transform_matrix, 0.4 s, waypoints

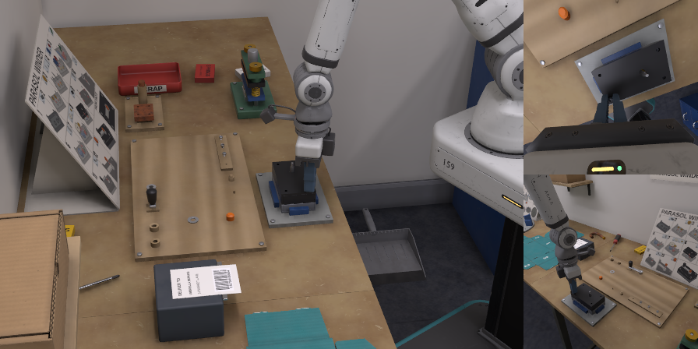R 372 -219 60, -1 0 -100, -73 -69 0, 8. Base. Camera 1316 889 1020, -50 -67 -54, -80 60 0
matrix: 0.688 -0.726 -0.007 0.372 -0.726 -0.688 0.000 -0.219 -0.005 0.005 -1.000 0.060; gripper: 0.008
base: 0.000 0.000 0.000

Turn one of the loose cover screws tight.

matrix: 0.341 -0.940 -0.006 0.372 -0.940 -0.341 0.003 -0.219 -0.005 0.005 -1.000 0.060; gripper: 0.005
